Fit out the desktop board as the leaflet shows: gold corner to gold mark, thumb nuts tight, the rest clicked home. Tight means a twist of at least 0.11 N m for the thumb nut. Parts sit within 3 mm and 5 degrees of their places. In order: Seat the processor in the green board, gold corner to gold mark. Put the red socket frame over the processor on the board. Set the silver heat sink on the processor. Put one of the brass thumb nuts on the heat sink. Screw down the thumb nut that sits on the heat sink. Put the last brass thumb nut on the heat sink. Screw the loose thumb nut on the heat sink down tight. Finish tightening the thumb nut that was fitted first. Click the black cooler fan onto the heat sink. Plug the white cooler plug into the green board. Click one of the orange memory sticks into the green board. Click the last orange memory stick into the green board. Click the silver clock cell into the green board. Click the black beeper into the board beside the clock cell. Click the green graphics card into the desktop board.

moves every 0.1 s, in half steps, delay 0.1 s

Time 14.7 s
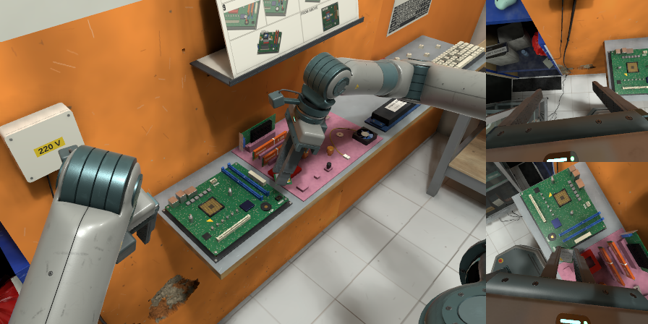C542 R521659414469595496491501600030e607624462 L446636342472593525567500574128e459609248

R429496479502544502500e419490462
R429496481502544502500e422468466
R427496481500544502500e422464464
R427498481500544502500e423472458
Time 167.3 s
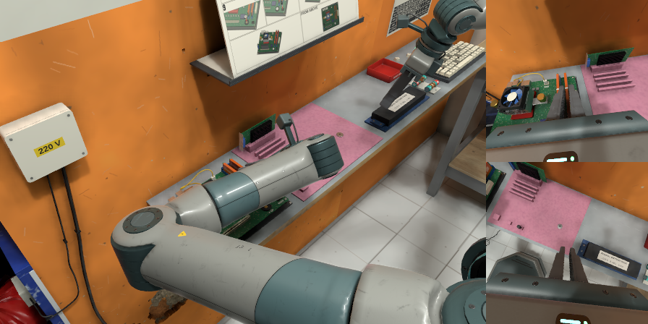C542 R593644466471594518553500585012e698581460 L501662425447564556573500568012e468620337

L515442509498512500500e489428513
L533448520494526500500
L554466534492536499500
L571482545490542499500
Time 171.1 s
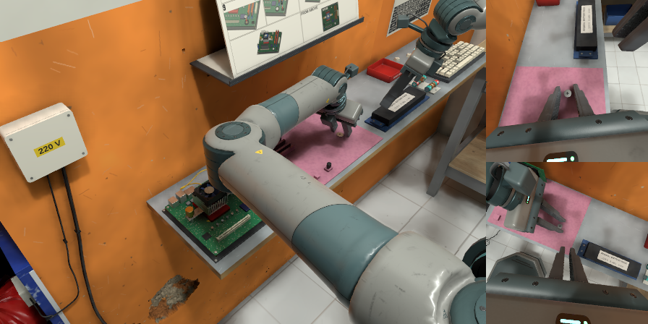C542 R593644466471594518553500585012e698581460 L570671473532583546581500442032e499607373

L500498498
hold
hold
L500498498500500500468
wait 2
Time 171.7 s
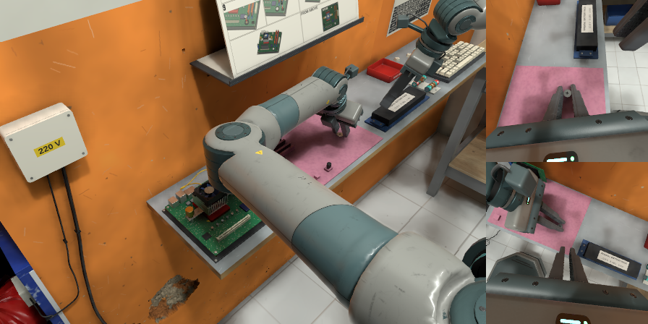C542 R593644466471594518553500585012e698581460 L570671473532583546581500442017e499608373

hold
L500492498
L500482498e502482504
L495462492500494500500e492470499
L485444479500482500500
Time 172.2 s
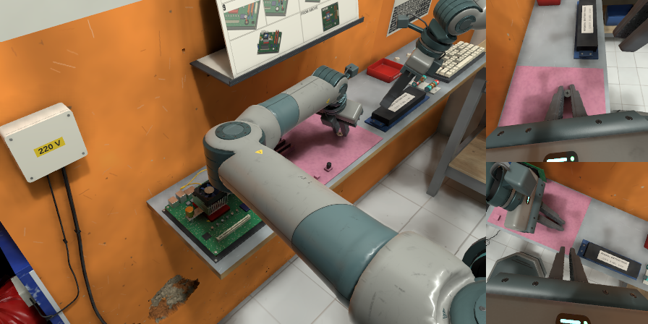C542 R593644466471594518553500585012e698581460 L570671473532583546581500442016e499607374

L467440459500470500500
L452448440500462500500
L439466425500458500500
L434482417500458500500
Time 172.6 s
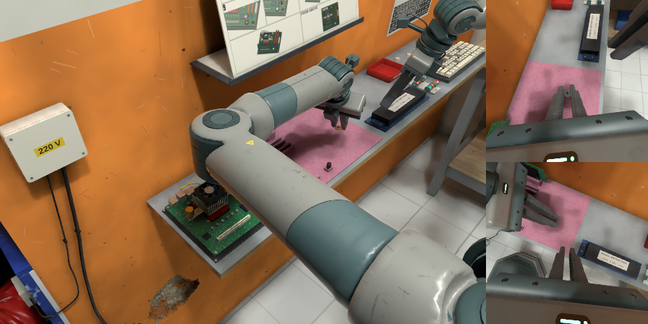C542 R593644466471594518553500585012e698581460 L566661468525583550589500455015e492599370

L430494415500458500500
L430498415498456500500
L430500415498456500500
L430500415498456500500
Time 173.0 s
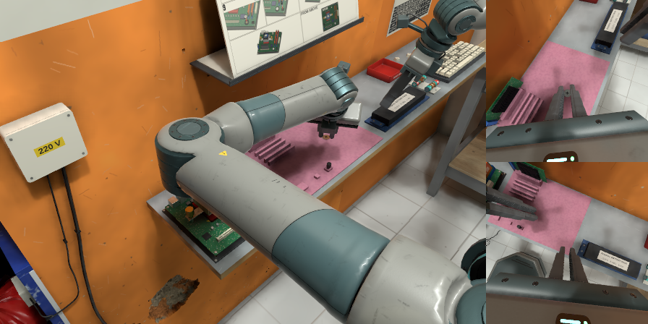C542 R593644466471594518553500585012e698581460 L554659453511583555598500480015e482597361

L428500415500456500500e461504455
L428500415500456500500e463504455
L428500415498456500500e469500460
L430502413498456500500e467504457
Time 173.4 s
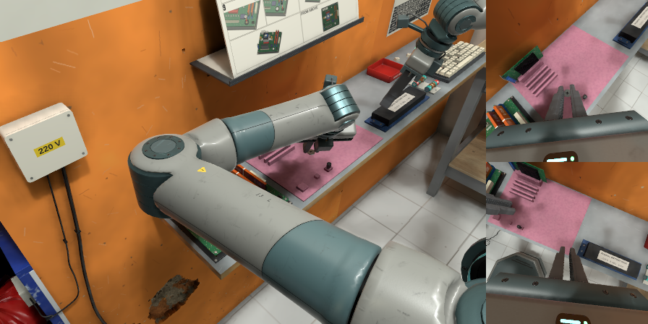C542 R593644466471594518553500585012e698581460 L541659438496582557600500507015e474598352

L430500415498456500500e471504460
L428500415498456502500e475506462
L428500415498456502500e473504460
L428500415498456502500
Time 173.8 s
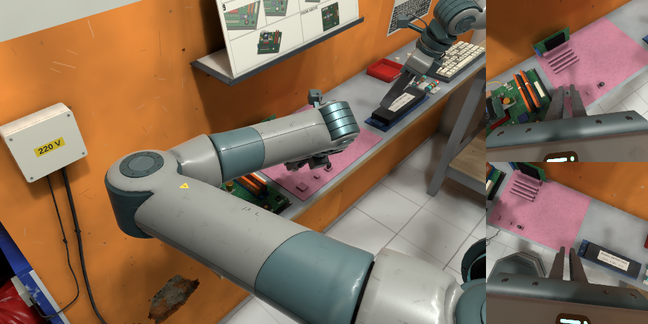C542 R593644466471594518553500585012e698581460 L529659423482583553594499533015e468599344

L430502415498456500500
L432506417498456500500
L443518430500462500500
L461536453500470502500e497528486
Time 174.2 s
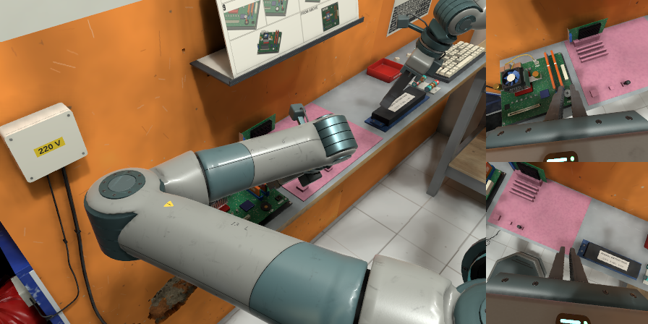C542 R593644466471594518553500585012e698581460 L517659409469583546582499557015e464601336

L482538475500480502500
L493526489
hold
hold
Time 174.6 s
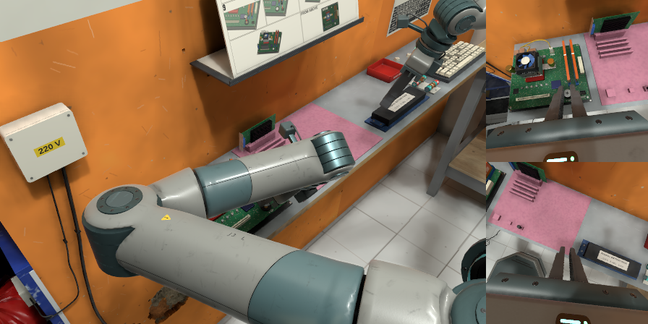C542 R593644466471594518553500585012e698581460 L512665403462583541573500568015e463605334

hold
L500502498
L502504498
L502508498
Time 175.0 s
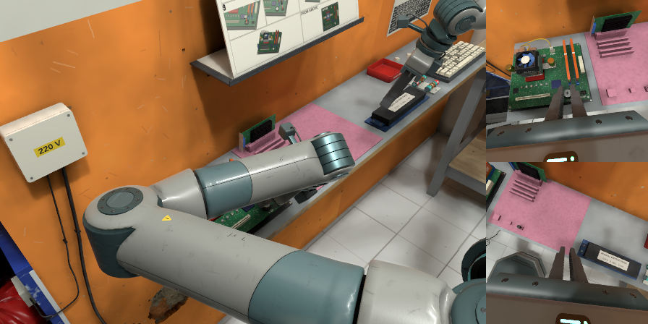C542 R593644466471594518553500585012e698581460 L511665403462583541573500568015e463605334

L502508498
L500512498
L500516498
L500520498
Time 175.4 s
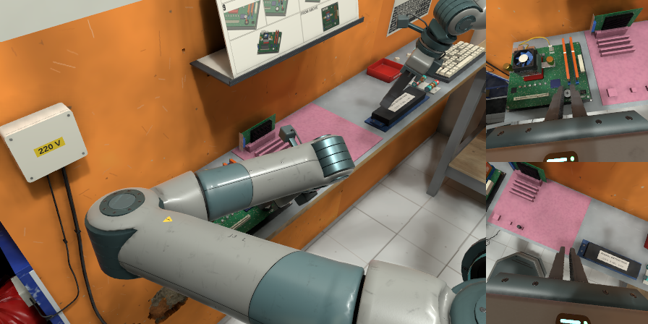C542 R593644466471594518553500585012e698581460 L512667403462583541573500568015e464607334

L500524496
L500524498
hold
L500514498
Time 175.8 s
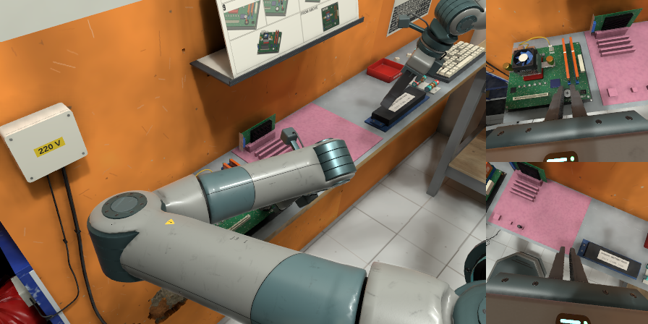C542 R594644466471594518553500585012e698581460 L512667403460582542573500568015e464608334

L500504498496502496500
L500498498
L500492498
L500490496
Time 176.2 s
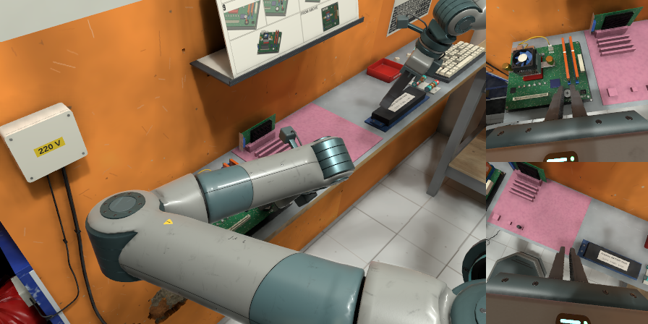C542 R593644466471594518553500585012e698581460 L512667403462583541573500568015e463607334

hold
hold
hold
L498504498
L500506498
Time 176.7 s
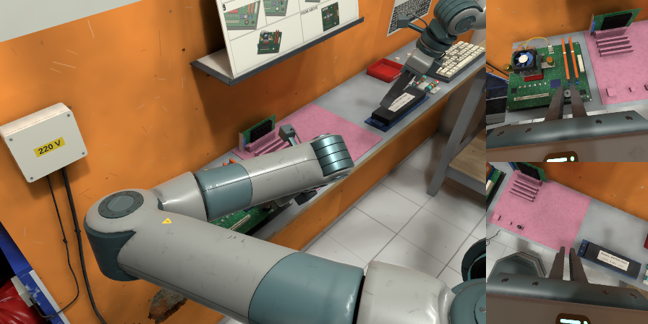C542 R593644466471594518553500585012e698581460 L512666403462583541574500568015e463607334

L500506498
hold
hold
L500502496500500500510
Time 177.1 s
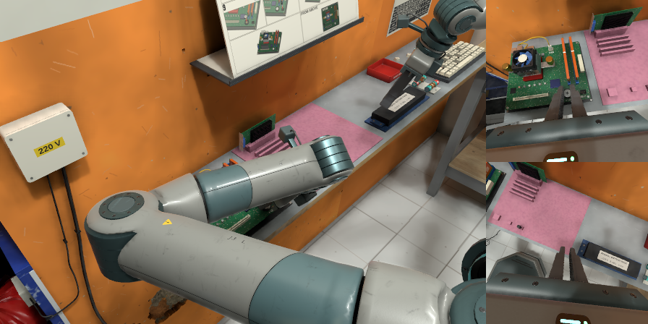C542 R593644466471594518553500585012e698581460 L512667403462583541574500568015e463607334

L500502496500500500509
hold
hold
L500494498
L500486498
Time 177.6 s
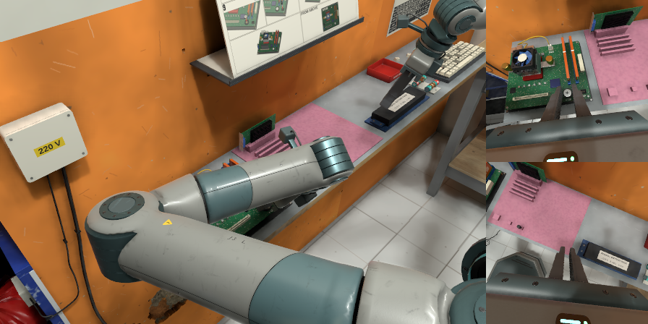C542 R593644466471594518553500585012e698581460 L512668403462583541574500568025e463608334

L500482498e498484502
hold
L500494498
hold
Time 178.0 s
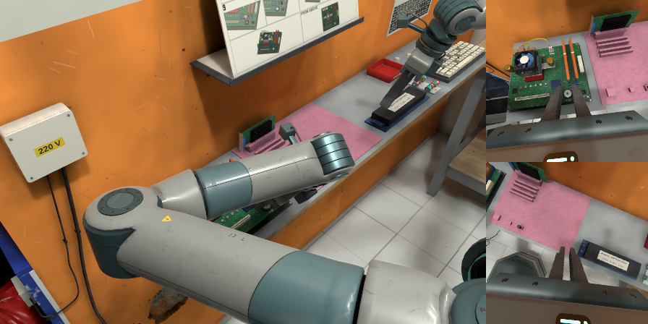C542 R593644466471594518553500585012e698581460 L512665403462583541574500568024e463606334

hold
L500498498500500498475
hold
hold
hold
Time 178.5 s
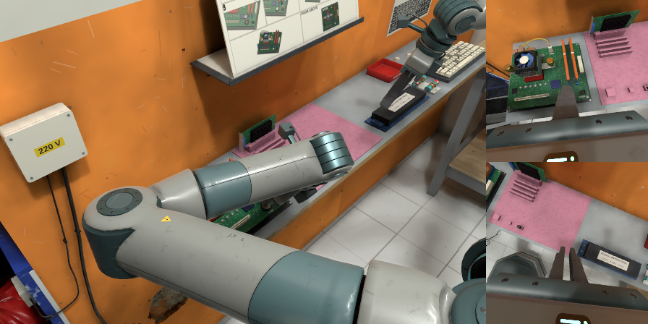C542 R593644466471594518553500585012e698581460 L512665403463583541574499568000e463605334

L498500498
L498504498
L498506498
L498508498
L500506498
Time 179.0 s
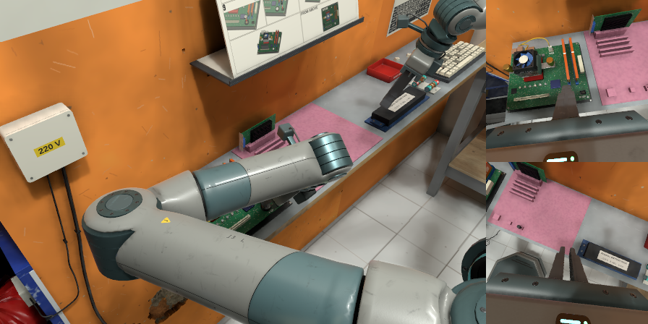C542 R593644466471594518553500585012e698581460 L512666403463583541574499568000e463606333

hold
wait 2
L500510498500500500500
L500518498
L500526496
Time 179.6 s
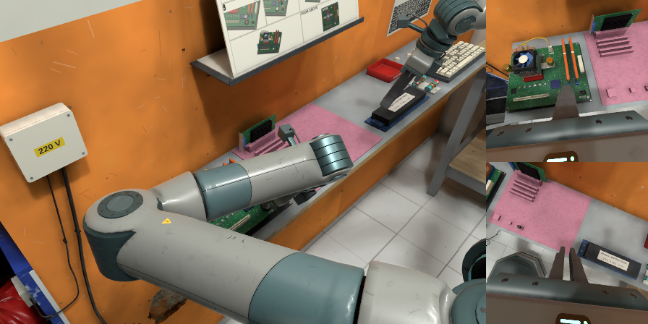C542 R593644466471594518553500585012e698581460 L512666403462583542574499568000e463606333

L500532496
L498532498
L498530498
L498518498
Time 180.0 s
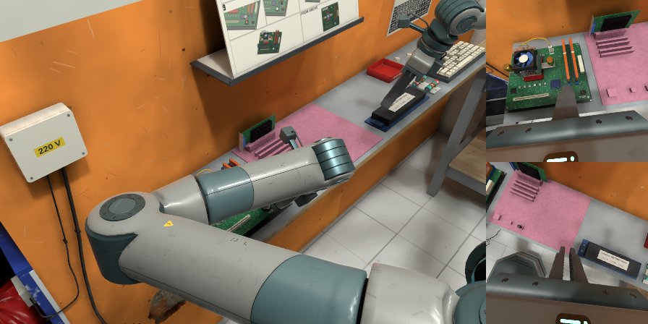C542 R594644466471594518553500585012e698581460 L512667403461582543574499568000e463608333

L498504498
L500502498
hold
L500502498
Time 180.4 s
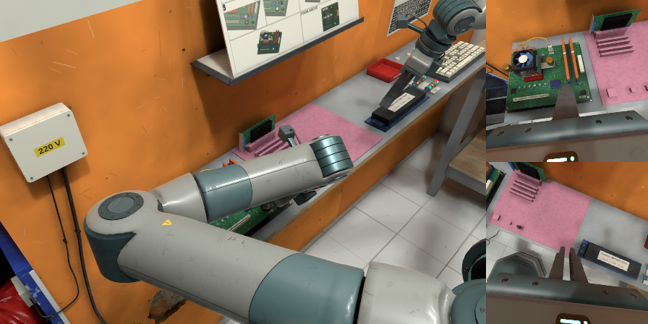C542 R593644466471594518553500585012e697581460 L512667403462583541574500568000e463607333

hold
hold
L500502498500500500524
hold
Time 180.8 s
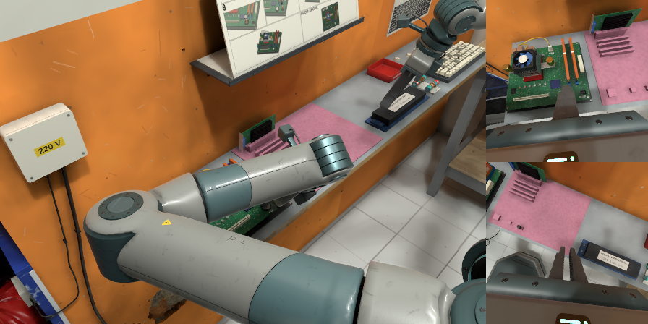C542 R593644466471594518553500585012e698581460 L512667403462583541574500568000e463607333

hold
hold
L500496496
L500488496
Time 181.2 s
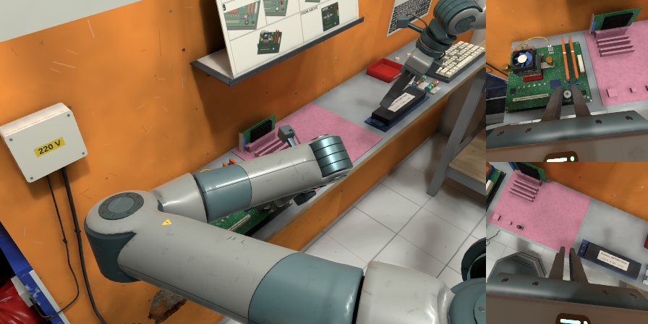C542 R593644466471594518553500585012e698581460 L511667403462583541574500568024e463607334

L504478500e501480508
L523474516496500498500
L548476536494500494500
L574484556493500491500
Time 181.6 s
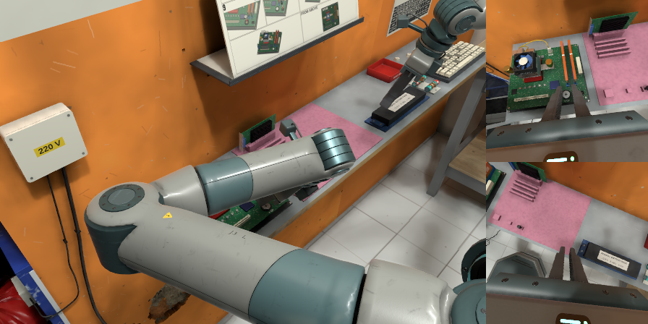C542 R593644466471594518553500585012e698581460 L514664405463584540574500568024e464605335

L588490565491500491500e563494595
L595494569491500491500e573474602
L595492569491500491500e577460598
L597494569491500491500e578466590
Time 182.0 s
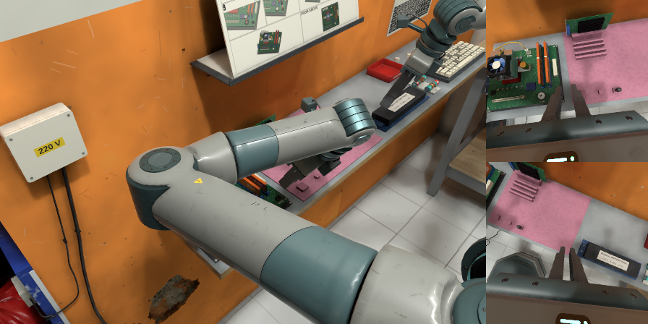C542 R593644466471594518553500585012e698581460 L529662417467588535573500568024e474603351

L597492571491500489500
L595494571491500489500
L591496567491500489500
L572506553
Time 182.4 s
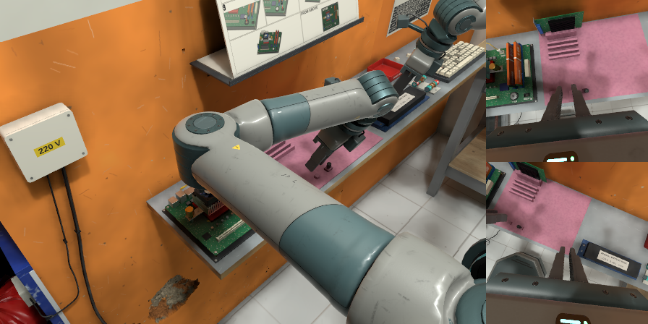C542 R593644466471594518553500585012e698581460 L546661430473592529573500568024e488598367

L552516536496500494500
L525516516
L510508505
hold
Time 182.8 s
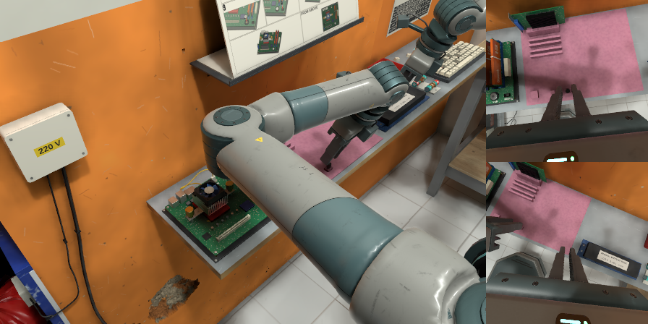C542 R593644466471594518553500585012e697581460 L554664436475593526573500568024e498600374

hold
hold
L500508496
L500518496500500502500
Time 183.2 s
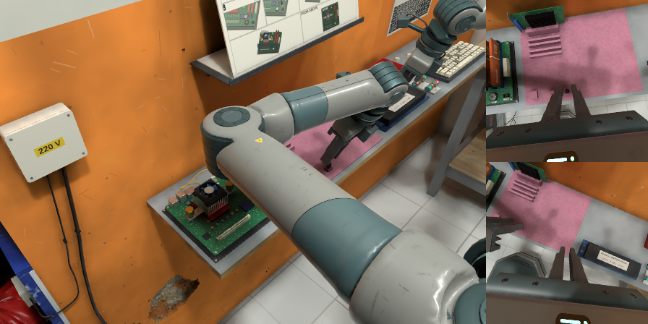C542 R593644466471594518553500585012e698581460 L554664437476593526573500568024e498601374

L500526496
L500524498
L500516498
hold
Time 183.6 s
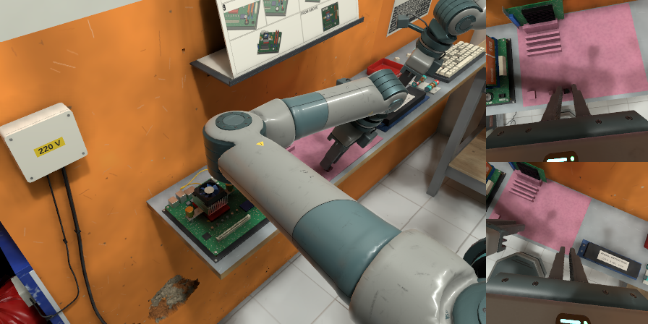C542 R593644466471594518553500585012e698581460 L554668436475593526573501568024e499603374

hold
hold
L500498496502500500476
hold
hold
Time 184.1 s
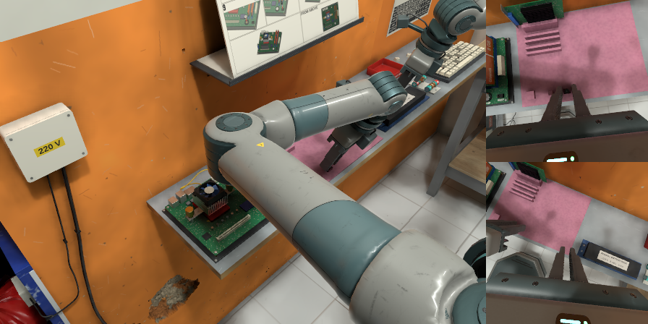C542 R593644466471594518553500585012e698581460 L554669436475593526573500568018e499604374

hold
L500496498
L500484498
L496468496
L476464478
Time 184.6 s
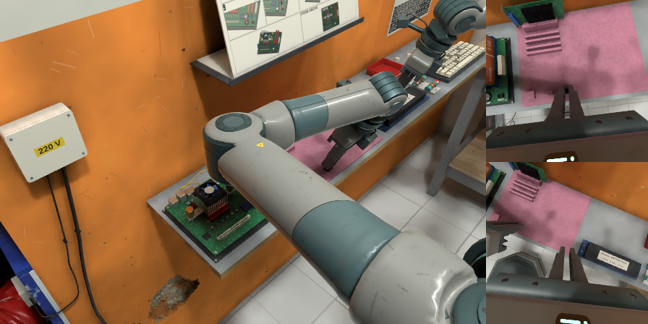C542 R593644466471594518553500585012e698581460 L554669436475593527573500568009e499603374

L451468458
L424478438
L411482427
L405486421498500500500
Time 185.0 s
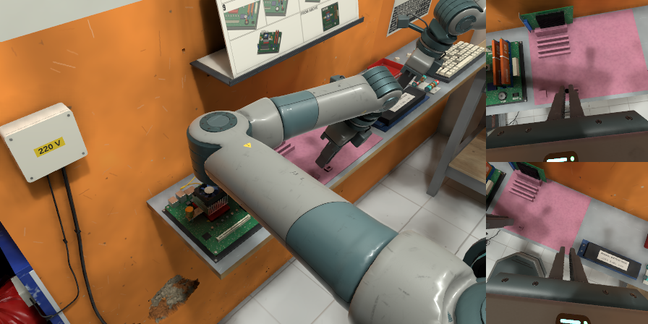C542 R593644466471594518553500585012e698581460 L549663432475593527573500568009e491600369

L405486421e414488416
L405488421e420486412
L409490423e424490408
L428504439e441500424
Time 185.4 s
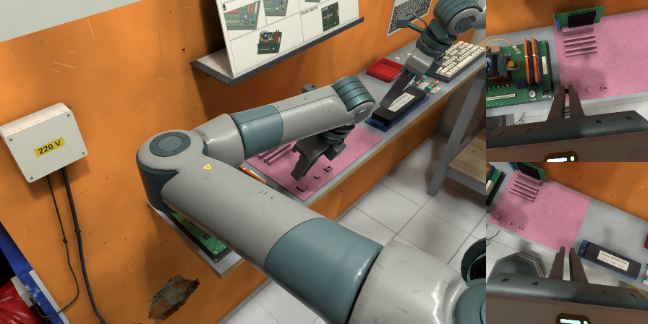C542 R593644466471594518553500585012e698581460 L531661417475593527573500568009e475598354

L449516456
L474516478
hold
L498500496
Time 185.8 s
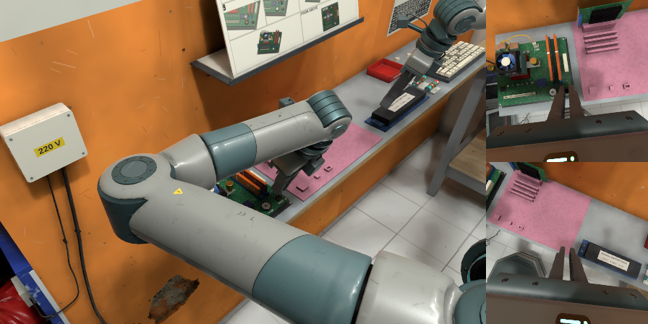C542 R593644466471594518553500585012e698581460 L520663409475593527573500568009e467599343

hold
hold
hold
hold
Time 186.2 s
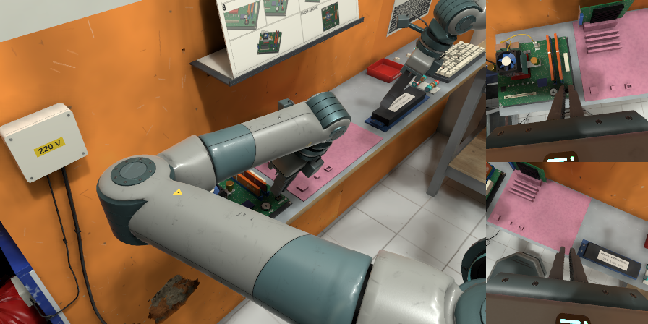C542 R593644466471594518553500585012e698581460 L520663408475593526573500568009e467599342

L500504498
L500508498
L500512498
L500512498
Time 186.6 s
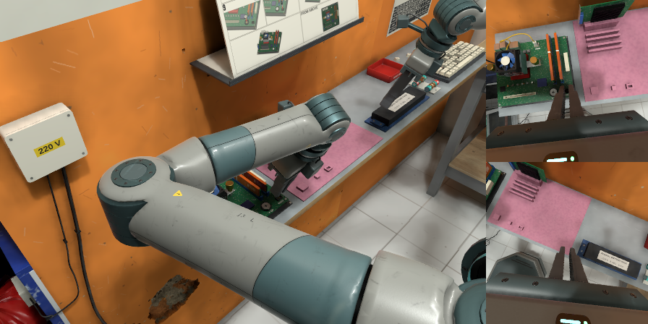C542 R593644466471594518553500585012e698581460 L520664408475593526573500568009e467600342

L500514498
L500516496
L500518498502500500500
L500522498
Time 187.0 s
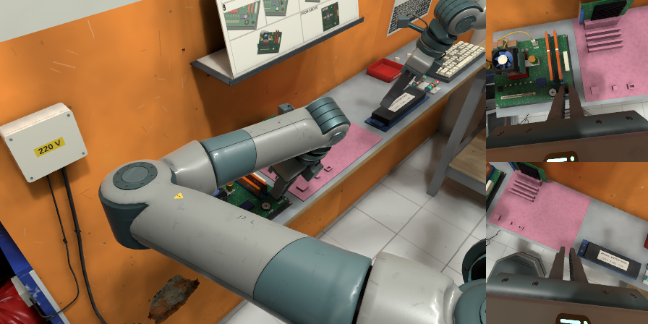C542 R593644466471594518553500585012e698581460 L520665408475593527573500568009e467601342

L500522498
hold
L498514498
L498506498
L498498498
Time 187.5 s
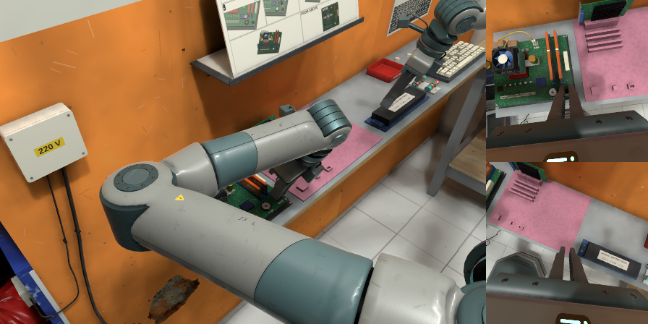C542 R593644466471594518553500585012e698581460 L520666408474593528573500568009e467602342

L500492498
hold
hold
hold
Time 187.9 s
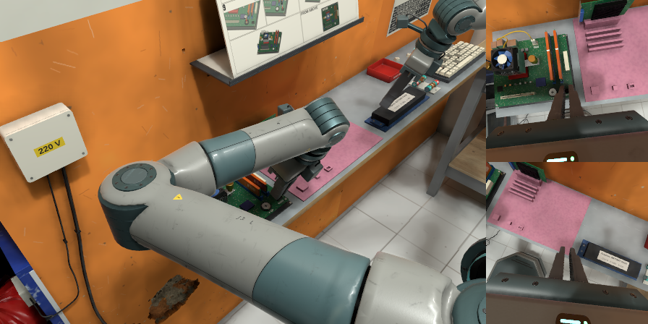C542 R593644466471594518553500585012e698581460 L520666408475593527573500568009e467602342

hold
hold
R500498498500500500540 L500492498500500500510
R500498496500500500540 L500492498500500500509
R500498496500500500540
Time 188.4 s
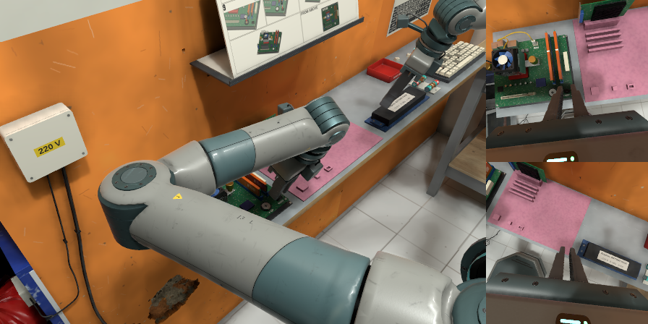C542 R593644466471594518553500585027e698581460 L520665409475593527573500568019e467601342

R500500496500500500540
R500498498500500500534
R500498498
R484500497504502502500 L500486496
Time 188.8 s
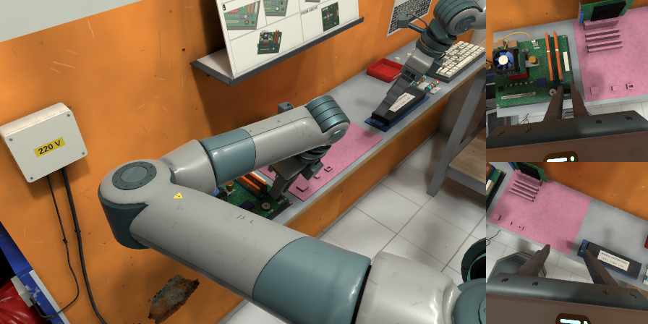C542 R593644466471594518553500585086e698581460 L520665409475593527573500568018e467601342

R456506493508504507500 L500466496
R424512491511506511500 L485450487502502500500
R399516489513508517500 L458452467502504500500e466464447
R383520487515510519500 L430460443502506500500
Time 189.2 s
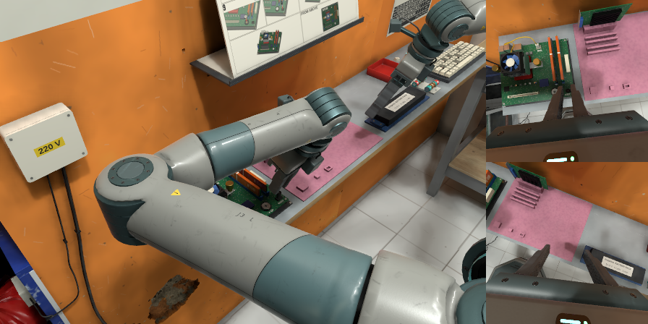C542 R585646466467592523555499583086e692581463 L519659407475593527574500568018e467598342

R377520485517512519500e379496543 L411464425502508500500
R377520485517512519500 L402468417502508502500
R379518485518512521500 L398468416502508502500
R379520487517512521500 L398470416500508502500
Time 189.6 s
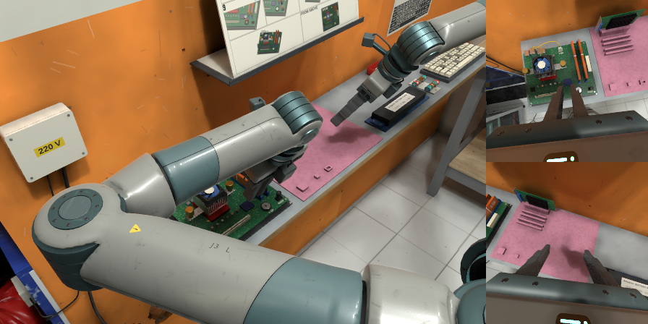C542 R563650464460585534561498579086e672580470 L503653395476592530577499564018e457593322

R381520487517512521500e364530520 L398468416500508502500e468480339
R379520487517512521500e361534512 L398470414502510502500e478482336
R381520485519510519500e361542504 L398468414502510502500e490480337
R381522487519510519500e364548496 L398470414502508502500
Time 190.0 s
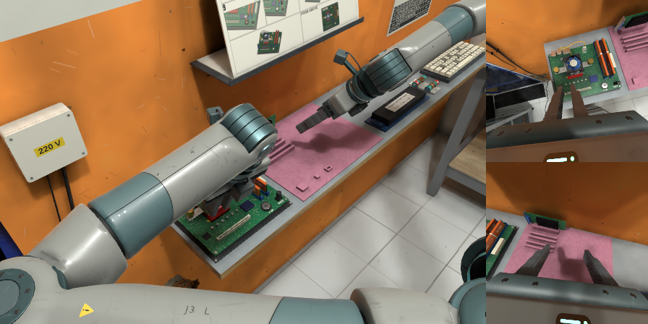C542 R542654461452576545567499574086e648585474 L485648380477592532580500560018e451590294

R383518487517510519500e369550486 L398468416502508500500
R396520494515510519500e387548482 L405472425502508502500
R420524502511508515500e419544484 L423476434
R449520508507506511500e451530488 L447482456500504502500
